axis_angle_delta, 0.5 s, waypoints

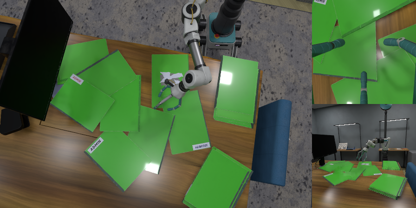R 843 -512 139, 25 -51 -82, -55 62 -55, 94, tips 0 -53 199, 47 27 199, -46 26 199. Base. Camera 1169 -535 1418, -25 -1 -97, -5 100 1

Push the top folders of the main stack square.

position: 0.1 0.1 0.0; rotation: -0.99 0.14 0.01 0.1; gripper: 9.4; thumb: 0.0 0.0 0.0; index: 0.0 0.0 0.0; middle: 0.0 0.0 0.0
base: 15.0 1.5 10.4
